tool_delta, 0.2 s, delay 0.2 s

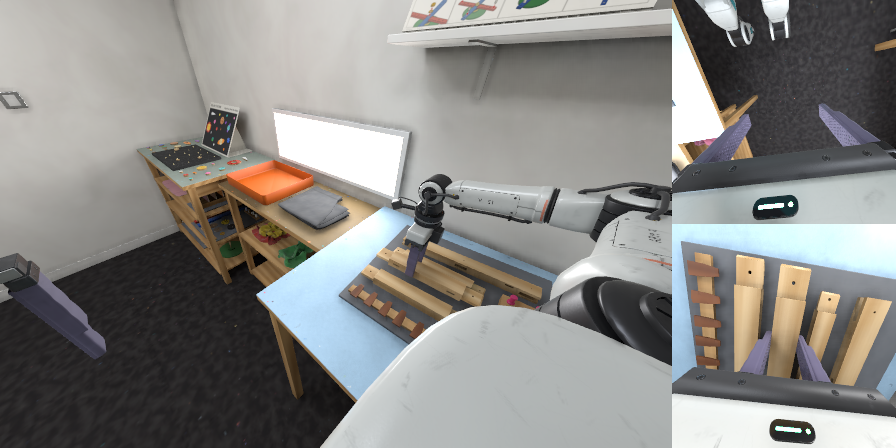R 235 495 481, 0 100 1, 63 0 77, 45. L -331 264 84, 0 100 0, -71 0 -71, 128. Base. Head -45 35. Camera 1352, 0 57 82, 100 0 0

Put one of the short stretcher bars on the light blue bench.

R464513458500500520490 L500500500 E500500
